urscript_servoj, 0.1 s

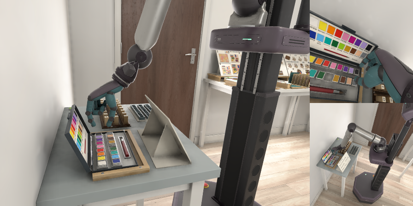R joints 1 70 -5 93 19 -20 7, 606 -58 63, 4 8 -100, 89 -45 0, 18, tips 15 24 125, 15 70 126, 6 44 74, -10 40 66, -21 39 59. Torso joints 849. Base. Camera 774 505 300, -52 -81 -28, -85 53 5
servoj([0.0183, 1.2237, -0.0853, 1.6294, 0.3329, -0.3540, 0.1210])
rq_move(208)
set_thumb([0.015, 0.024, 0.125])
set_index([0.015, 0.070, 0.126])
set_middle([0.006, 0.044, 0.074])
set_ring([-0.010, 0.040, 0.066])
set_little([-0.021, 0.039, 0.059])
set_torso([0.849])
set_base([0.000, 0.000, 0.0000])

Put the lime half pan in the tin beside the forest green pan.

servoj([0.2309, 1.2444, -0.0231, 1.5779, 0.2231, -0.3473, 0.1637])
set_index([0.015, 0.069, 0.126])
set_little([-0.022, 0.039, 0.059])
